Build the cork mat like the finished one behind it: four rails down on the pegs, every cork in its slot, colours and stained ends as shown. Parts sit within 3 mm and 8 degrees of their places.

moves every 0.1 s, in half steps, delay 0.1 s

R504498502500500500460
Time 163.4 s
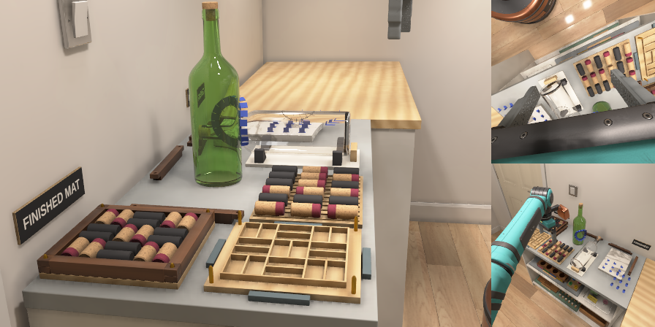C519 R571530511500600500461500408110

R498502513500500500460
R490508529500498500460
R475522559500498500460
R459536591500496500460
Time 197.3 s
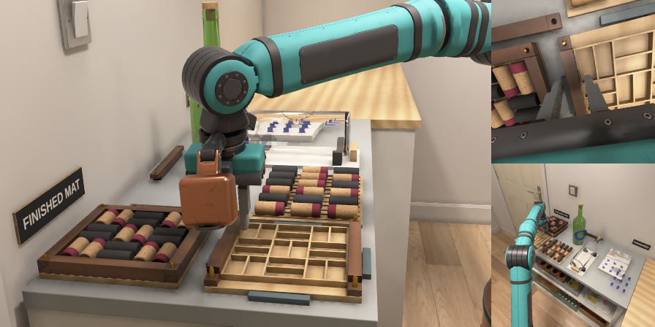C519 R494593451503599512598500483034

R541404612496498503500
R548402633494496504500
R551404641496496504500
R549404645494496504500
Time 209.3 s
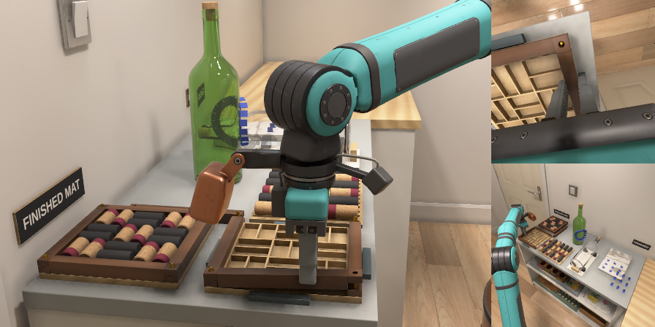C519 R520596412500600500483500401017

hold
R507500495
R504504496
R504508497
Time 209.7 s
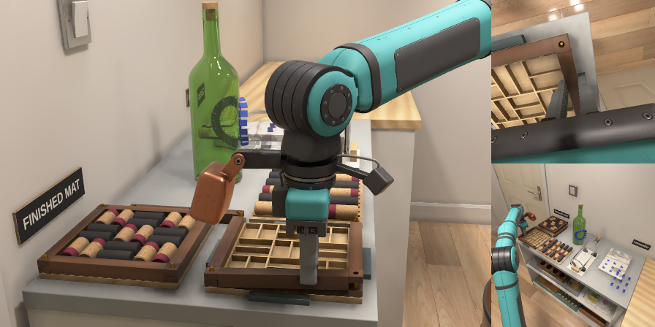C519 R520596412500600500482500402017

R504510497
R503512499
R501514498
R500516500
R502512501
R502510501
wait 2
R502502501
R500494500500500500500
hold
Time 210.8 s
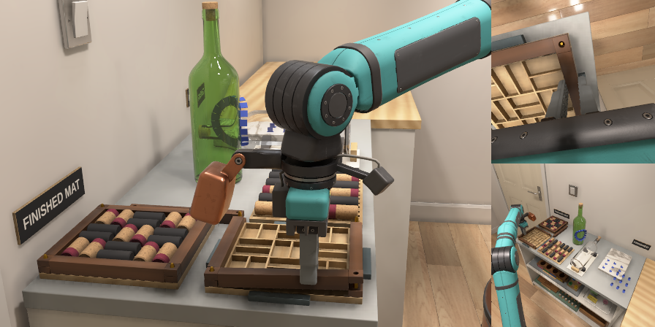C519 R520596412500600500482500402017

R497494501
R500498500501500503500
R500502500499500506500
R503506499500500509500
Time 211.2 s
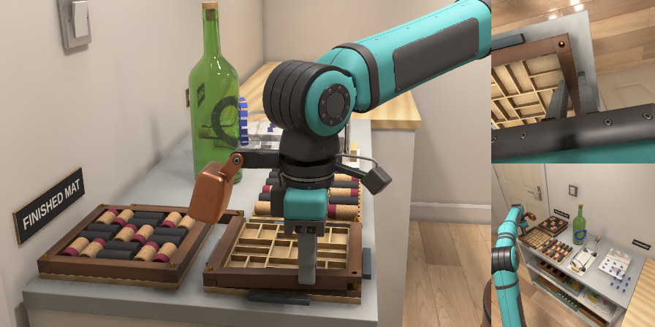C519 R519596412500600500482500402017

R504506500500498509500
R504506500
R504504500
R504500502
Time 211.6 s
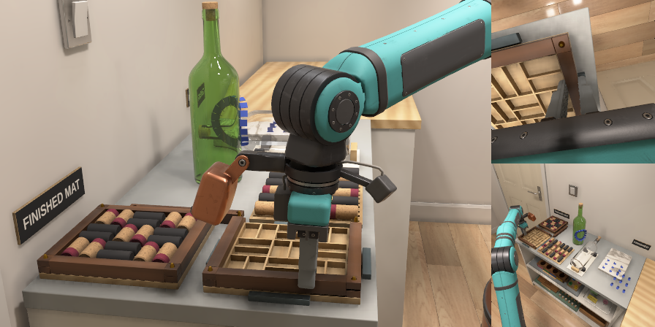C519 R520597412495600501482500402017

R504496502
R504494502
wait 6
R504496500500500500517
hold
hold
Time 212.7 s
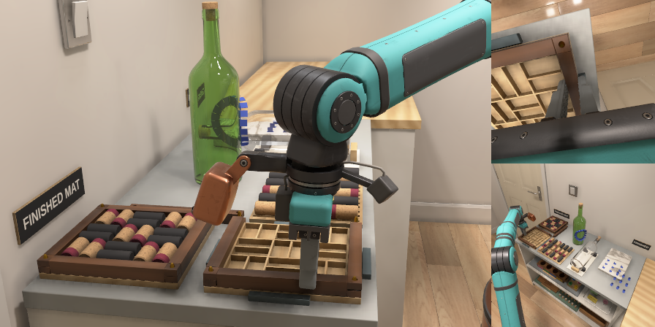C519 R520597412495600501482500402017

hold
R502496501
hold
R502490501
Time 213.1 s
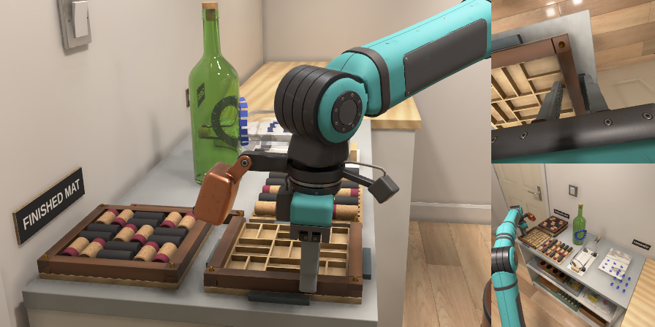C519 R520597412495600501482500402034

R502480501
R499464511
R489452526
R473450558500502500500
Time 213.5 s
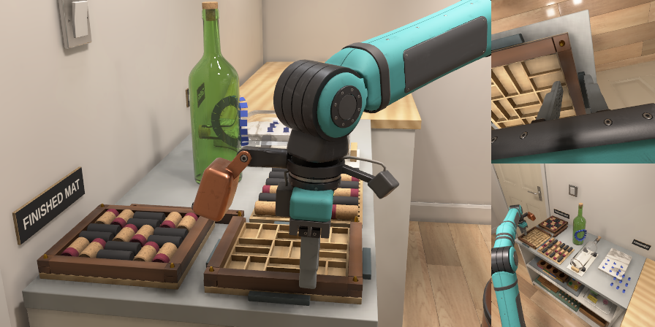C519 R520595412495600501482500402034

R455460596
R440474631499504497500
R430484651500502496500
R427490658500502496500
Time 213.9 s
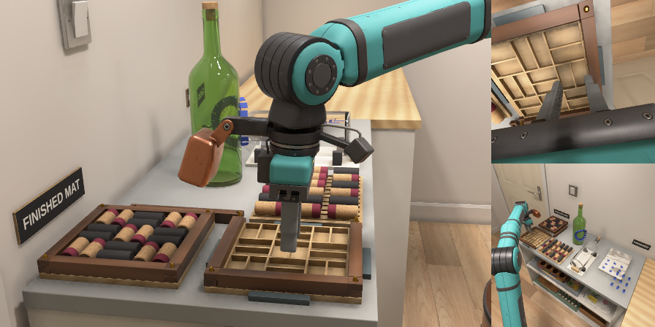C519 R513588425496600501481500402034

R424492659500502496500
R427490658
R429490652499504497500
R439490633
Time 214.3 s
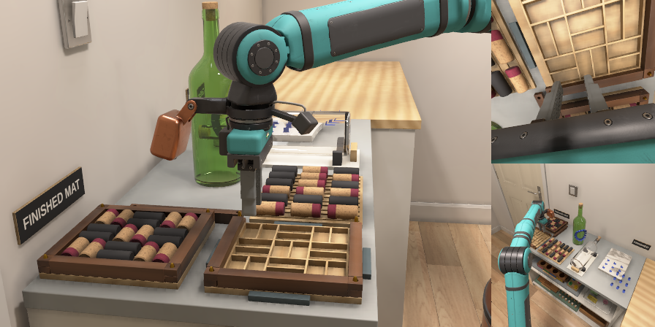C519 R500587452499600500480500402034

R452492601
R471494564
R488496530
hold
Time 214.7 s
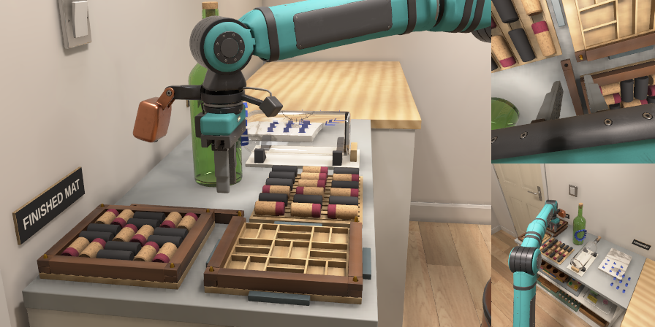C519 R492586470500600499479499402034

hold
hold
R504512502
R503530504
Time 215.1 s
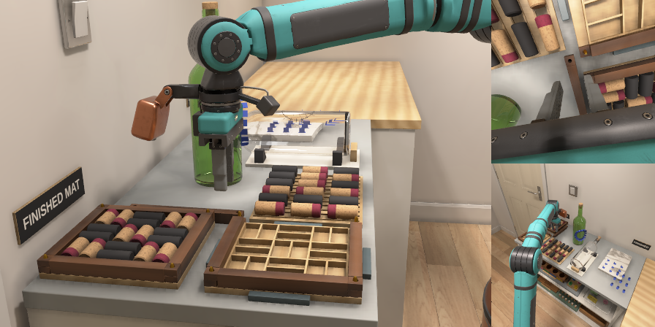C519 R490586473499600500479500402034

R503554504
R501564503
R502558501
R502542501500502500500
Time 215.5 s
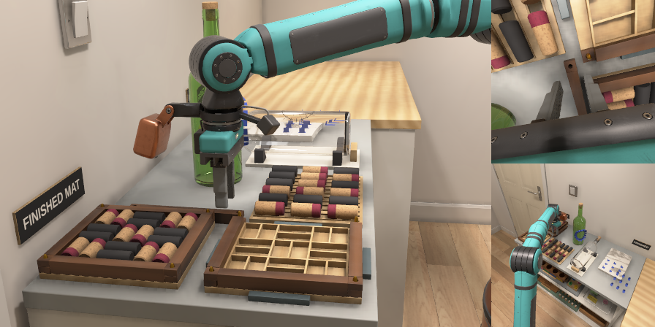C519 R490596473500600500479500402034

R502520501
hold
hold
hold
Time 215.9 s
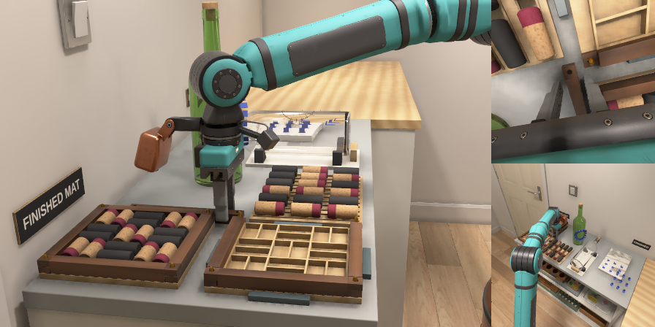C519 R490600473500600500478500402034

R503496499500500500466
hold
hold
hold
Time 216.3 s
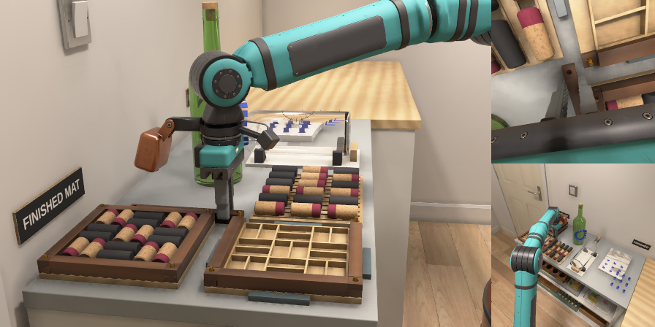C519 R490600473500600500478500402017

R504492502
R504484502
R502466501
R502446501
R513434497
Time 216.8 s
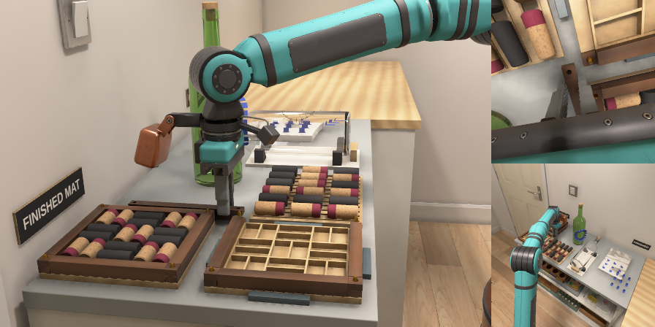C519 R490597473500600500478500402017

R531436491500498500500
R563448480
R601470467
R630486457500498500500
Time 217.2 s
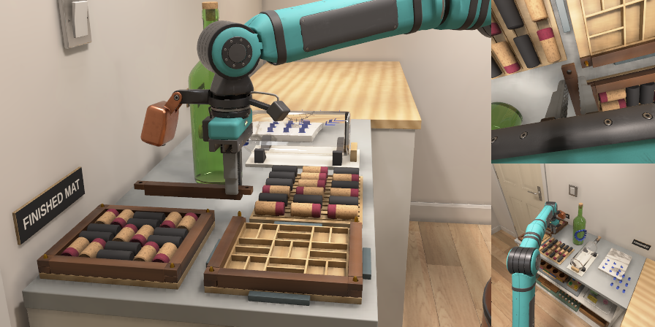C519 R495588472500600500479500402017

R652496450
R654500449500496500500
R650502449
R629502456
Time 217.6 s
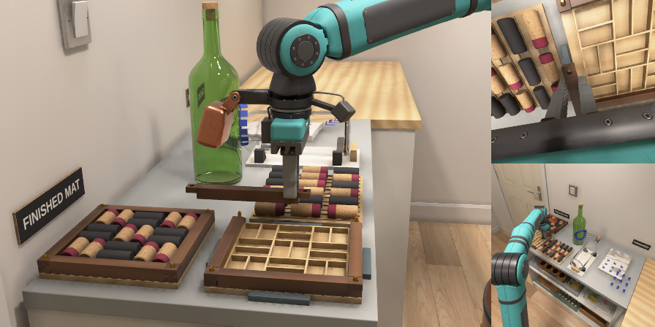C519 R521587462500600500480500402017

R598502468500498500500
R563500482
R530498493
R511496496
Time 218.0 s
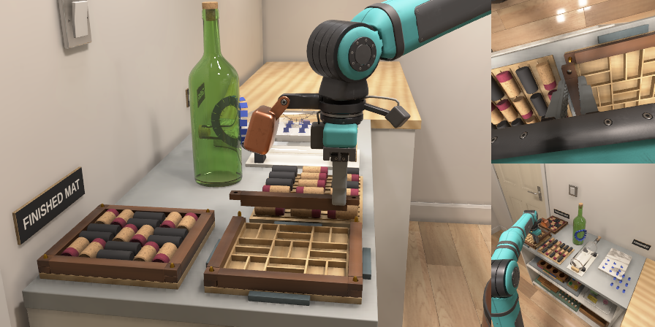C519 R537588457500600500481500402017

hold
hold
hold
R504508502
R504518502498500499500
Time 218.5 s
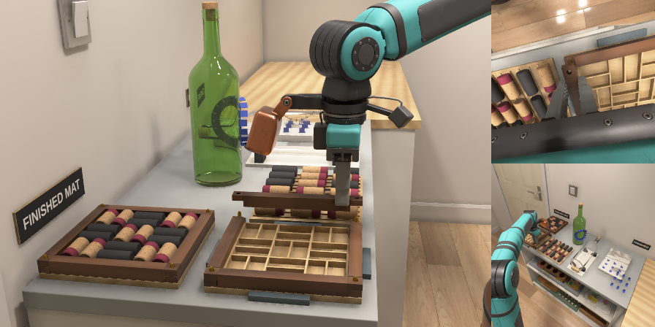C519 R538588456500600500481500402017

R504526502
R504524502
R504516502
R504510502500500500500
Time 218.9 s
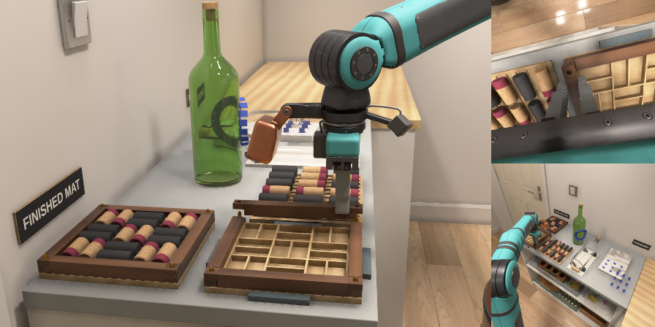C519 R538592456501600500481500402017

R503504504
R504502504
R504500504501502498500
R504500504500502496500
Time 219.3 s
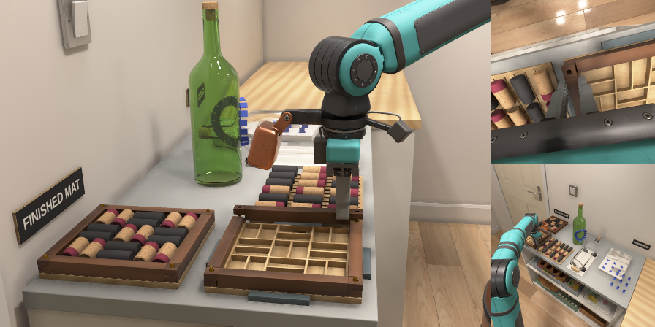C519 R538594457501600500481500402017

R500502504
R497504505
R496506504
R499508502501500503500
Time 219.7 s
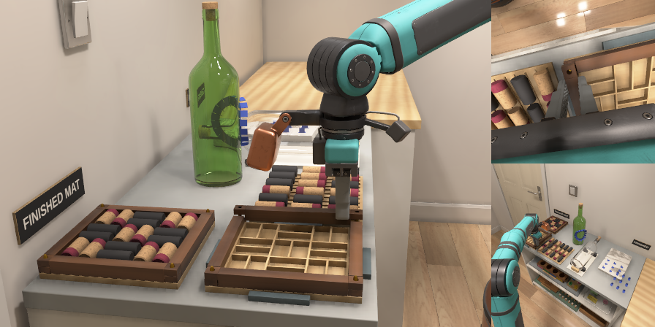C519 R538595457502600499481500402017

R502510501502500505500
R504512500501500507500
R504510500
R505506498
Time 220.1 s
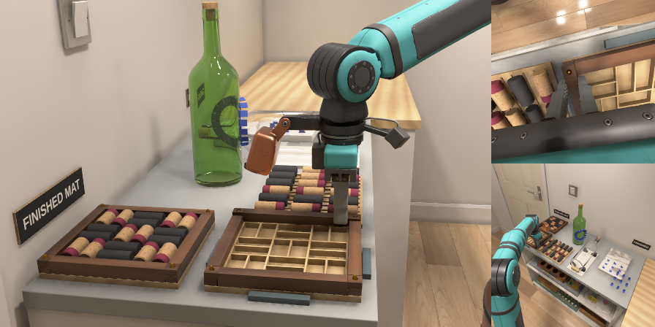C519 R537597457500600500481500402017

R503500499
R504496497
hold
hold
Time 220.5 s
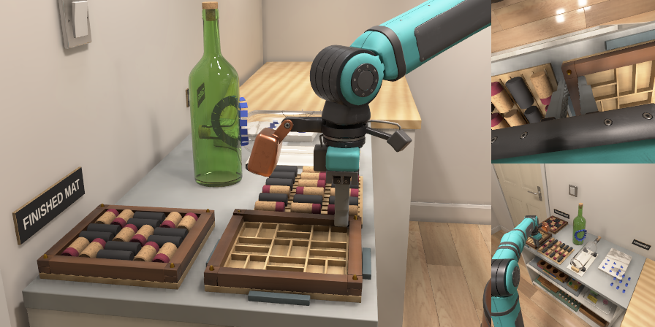C519 R538597457499600500481500402017

hold
hold
R502496501500500500540
hold
hold
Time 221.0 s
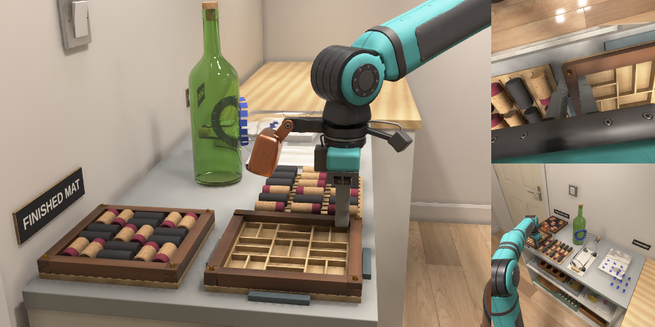C519 R538597457499600500481500402018

hold
hold
hold
R502492501
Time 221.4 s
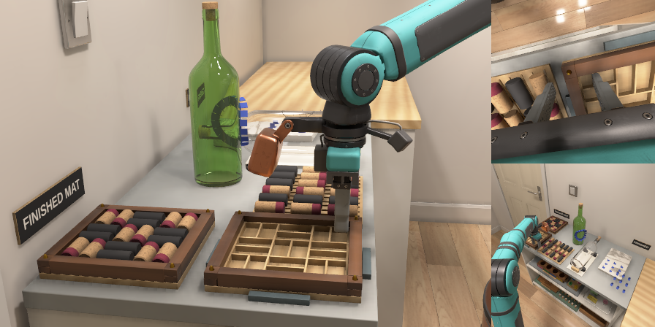C519 R538597457500600500481500402057

R502480501
R505466513500490500500
R509454536500474500500
R516456572500448500500
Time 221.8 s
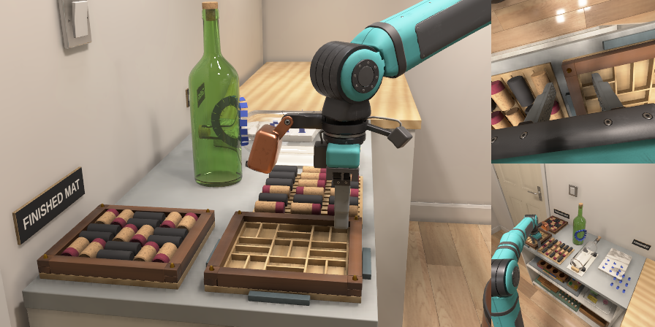C519 R538595457500600500482500402057

R523466612500418500500
R529480639500396500500
R531488654500386500500
R533492655500386500500
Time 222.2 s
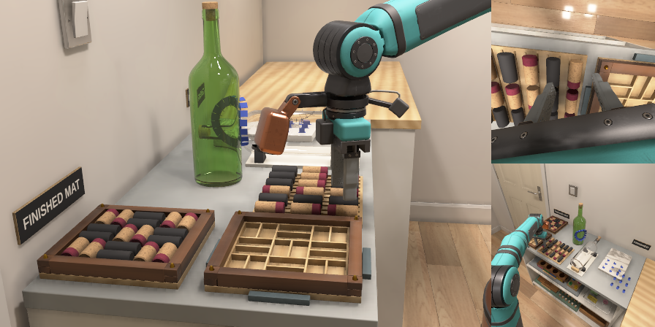C519 R541589473500600500523500403057

R532492652500388500500
R532494647500390500500
R528500637500396500500
R526510624502406501500
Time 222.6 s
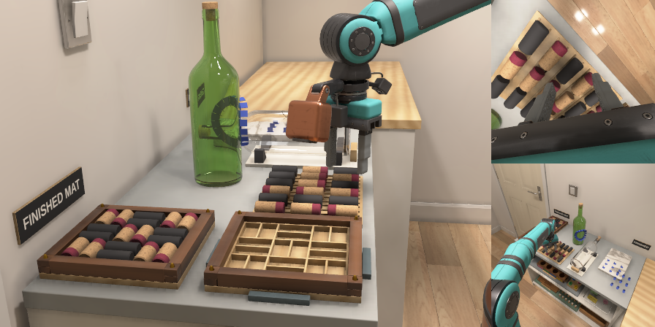C519 R546588499500600499578500438057

R518518589503434499500
R512520553503460499500
R505514521
hold
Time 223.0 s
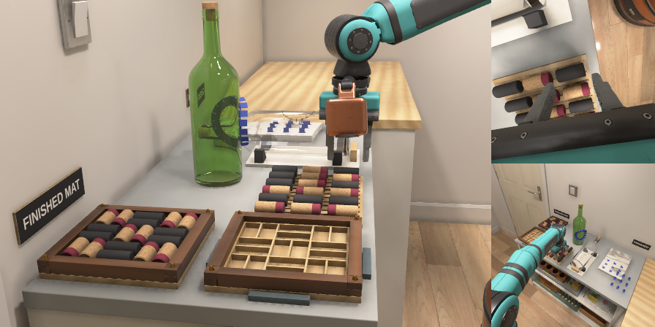C519 R550590516500600499597500476057

hold
R502498501500500500500
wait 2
R504502502500498500500
R504510500500496500500
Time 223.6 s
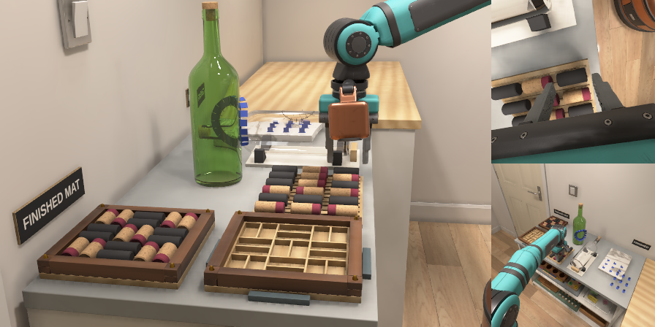C519 R550592517500600500598500481057

R504518500
R503522499
R502516501
hold
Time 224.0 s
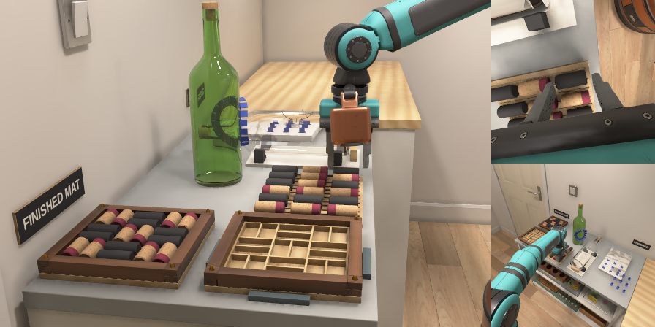C519 R550595517501600500598499483057

hold
hold
R502498501499500502460
R502498501499500502460
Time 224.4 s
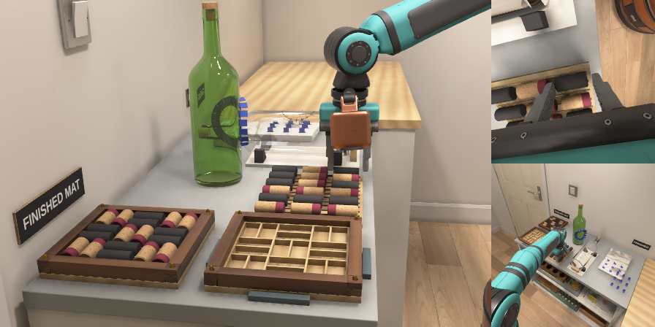C519 R550596517501600500598499483057

R502498501499500502460
R502498501500500500490
R502496501500500500490
R502488501500500500490
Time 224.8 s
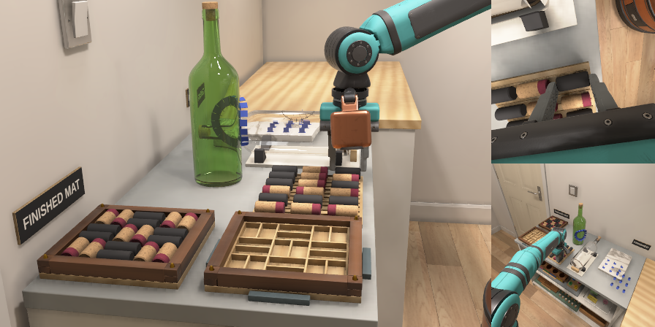C519 R550596517500600500598500483049

R503478499
R501460494
R495450482
R482452451
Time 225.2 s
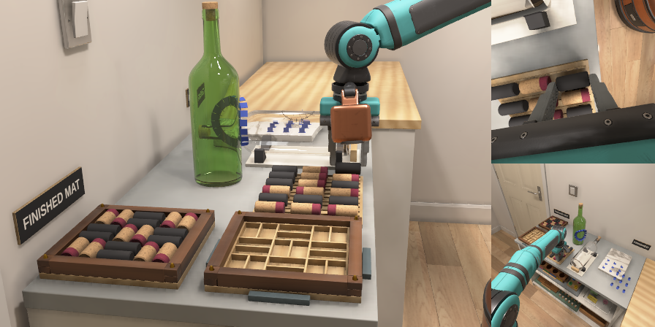C519 R550594517500600500598500483049

R469464418
R455480379
R448490356
R444496343
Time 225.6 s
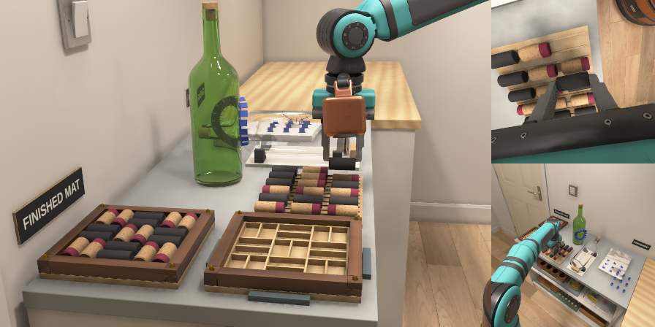C519 R544587502500600500598500483049

R443498340
R442498342
R442498342
R440496341499502502500
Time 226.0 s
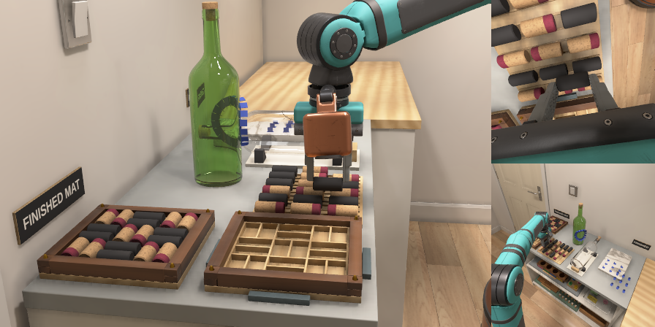C519 R533587475500600500598500483049

R441498339
R441498339
R443498340
R444498347
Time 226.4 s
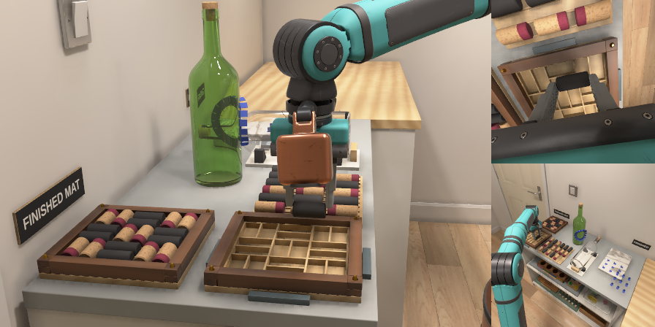C519 R523587447500600501598500482049

R447498358
R457498388
R471496419
R485496457
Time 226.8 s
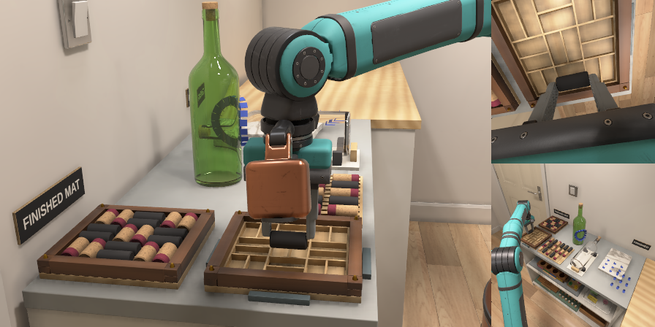C519 R514587424500600501598500482049

hold
hold
hold
R504506502
R502518501
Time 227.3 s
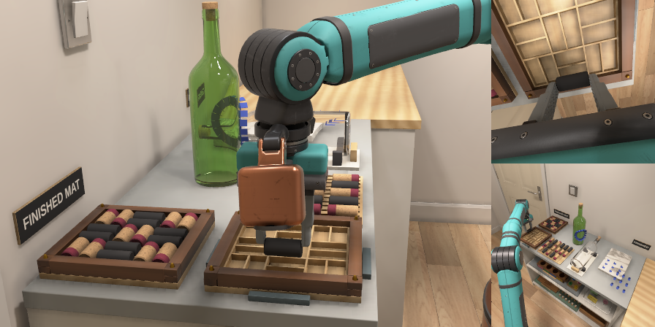C519 R512587420500600500598500482049

R502532501
R502540501
R504536502
R504524502
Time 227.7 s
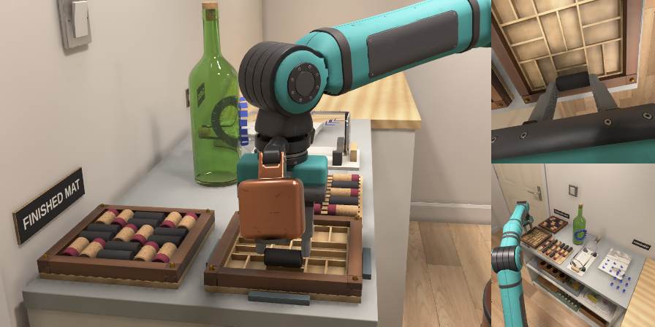C519 R512591420500600500598500482049

R504510502
hold
R502498501
hold
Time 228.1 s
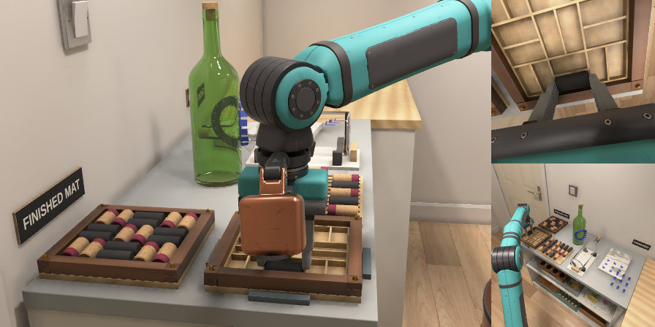C519 R512596420500600500598500482049

hold
R502496501500500500510
R502496501500500500508
hold
hold
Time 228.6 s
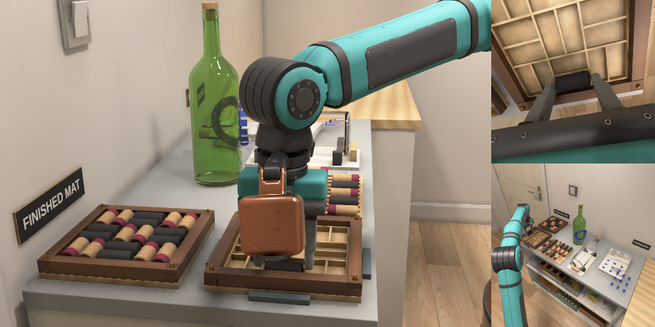C519 R512596420500600500598500482057

R504492502
R503482504
R511470519
R523460545
R542462581
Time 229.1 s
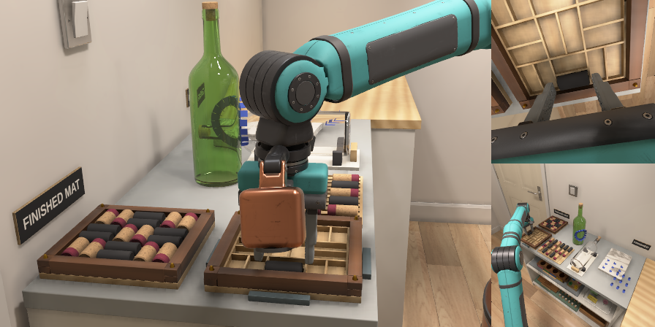C519 R513594421500600500598500482057

R561472617
R575484642
R580490655500502500500
R583492657
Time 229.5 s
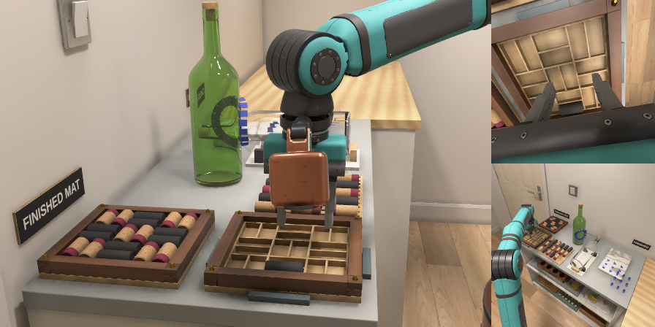C519 R523589441500600500598500482057

R582492659
R579496651
R570504635
R554514603
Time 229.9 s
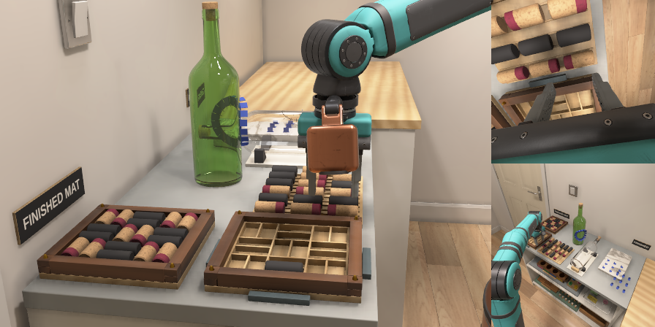C519 R537588467500600499598500481057

R534520566
R517518533
R507510512
hold
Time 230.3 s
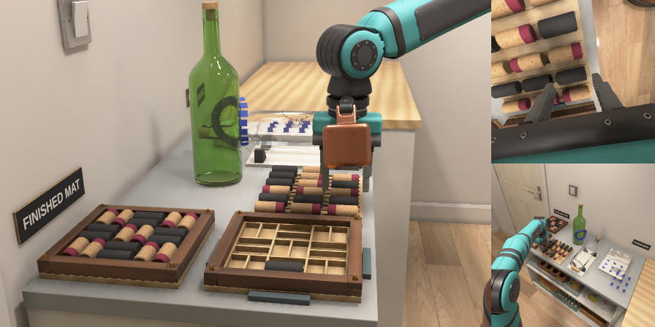C519 R542592478500600500598500481057

hold
hold
R502502501
R503508499
R503516499
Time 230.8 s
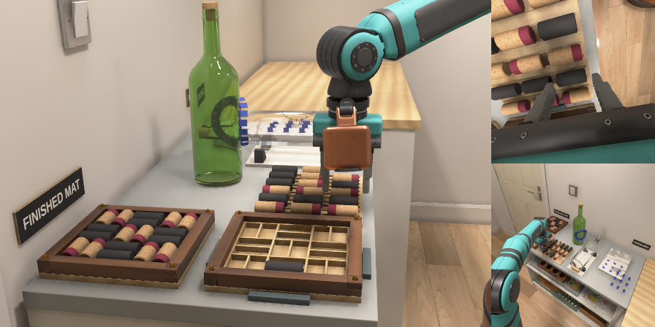C519 R543592479500600500598500481057

R503520499
R502516501
hold
hold
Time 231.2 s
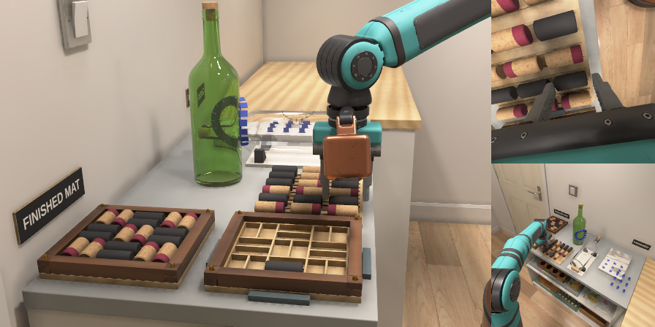C519 R543596478500600500598500481057

hold
R502496501500500500460
R502496501500500500460
R502498501500500500460
R502498501500500500490
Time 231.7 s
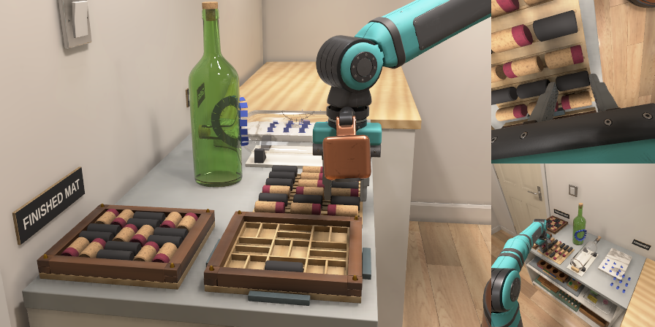C519 R543596478500600500598500481050

R502496501500500500490
R502488501500500500490
R503478499
R500460496
R493448483
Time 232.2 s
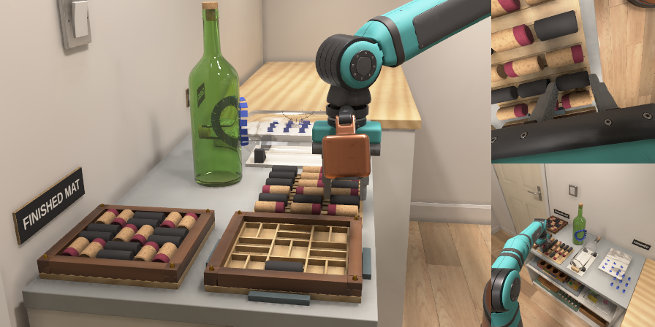C519 R542595478500600500598500481049

R476448455
R459460424
R440476390
R430486367
